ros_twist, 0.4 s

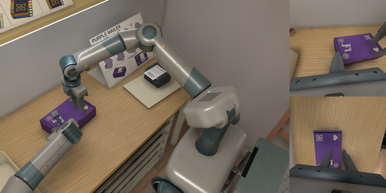R 652 -23 136, 0 -5 -100, -99 15 0, 41. L 663 117 87, 67 -18 -72, -11 -98 15, 0. Base. Camera 10 509 1097, 33 -60 -73, -81 -57 10

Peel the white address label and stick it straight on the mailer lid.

right_twist: {linear: {x: -0.047, y: -0.197, z: 0.004}, angular: {x: -0.24, y: -0.10, z: -0.68}}
right_gripper: {position: 0.041}
left_twist: {linear: {x: 0.000, y: 0.000, z: 0.000}, angular: {x: 0.00, y: 0.00, z: 0.00}}
left_gripper: {position: 0.000}
cmd_vel: {linear: {x: 0.000, y: 0.000}, angular: {z: 0.000}}
